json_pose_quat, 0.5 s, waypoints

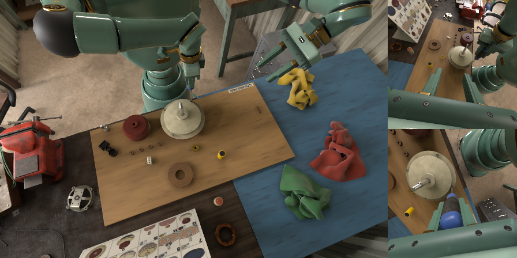R 361 56 217, 1 0 -100, -98 19 -1, 29. L 501 237 359, -1 -71 -70, -100 1 0, 45. Base. Camera 770 -78 801, -36 13 -93, 34 94 0
{"right": {"position": [0.361, 0.056, 0.217], "rotation": [0.003, -0.635, 0.772, -0.006], "gripper": 0.029}, "left": {"position": [0.501, 0.237, 0.359], "rotation": [0.275, 0.649, -0.655, 0.271], "gripper": 0.045}, "base": [0.000, 0.000, 0.000]}

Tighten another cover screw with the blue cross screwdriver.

{"right": {"position": [0.362, 0.056, 0.213], "rotation": [-0.001, -0.134, 0.991, -0.007], "gripper": 0.019}}
